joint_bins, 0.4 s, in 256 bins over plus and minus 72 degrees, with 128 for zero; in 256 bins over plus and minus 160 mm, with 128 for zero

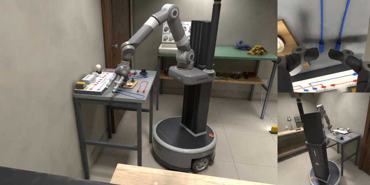R joints -17 25 -11 105 -18 46 -36, 633 34 835, 19 -12 -97, 82 57 9, 17, tips 0 -21 158, 30 124 158, 0 19 160, -30 124 158. Torso joints 607. Base. Camera 1102 1380 1396, -38 -84 -39, -91 42 -1

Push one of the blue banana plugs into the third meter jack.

128 131 128 130 129 122 131 30 128 128 128 128 128 128 128 128 128 128 128 128 128 128 128 128
